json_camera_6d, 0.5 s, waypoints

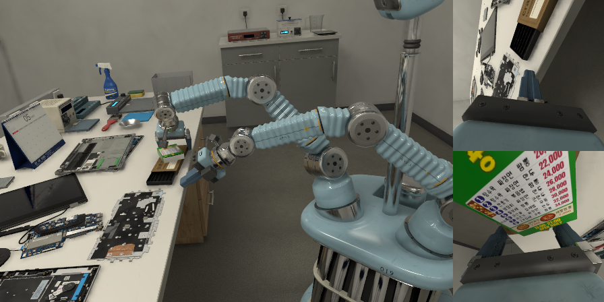R -192 -17 1294, 5 58 82, -100 8 1, 94. L -126 93 1029, -78 53 35, 63 60 49, 0. Camera 1231, -8 -91 -40
{"right": {"position": [-0.192, -0.017, 1.294], "rotation": [0.063, 0.813, -0.579, -0.997, 0.083, 0.007], "gripper": 0.094}, "left": {"position": [-0.126, 0.093, 1.029], "rotation": [-0.049, -0.604, 0.796, 0.630, 0.600, 0.493], "gripper": 0.000}}

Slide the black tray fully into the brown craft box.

{"right": {"position": [-0.191, -0.017, 1.293], "rotation": [-0.014, 0.820, -0.572, -0.995, 0.046, 0.091], "gripper": 0.094}, "left": {"position": [-0.126, 0.093, 1.028], "rotation": [-0.049, -0.604, 0.796, 0.630, 0.600, 0.494], "gripper": 0.000}}
